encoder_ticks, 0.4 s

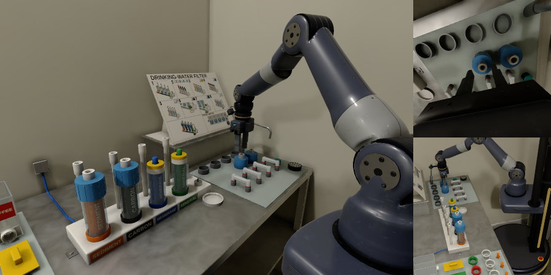R joints 9 52 65 0 63 -26, 610 -84 90, 0 0 -100, 30 -95 0, 42. Torso joints 453. Base. Camera -82 498 418, 82 -49 -31, -51 -86 1
2147,2640,2783,2046,2769,1750,42,453,0,0,2048

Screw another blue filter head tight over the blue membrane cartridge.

2146,2661,2793,2046,2737,1751,42,453,0,0,2048
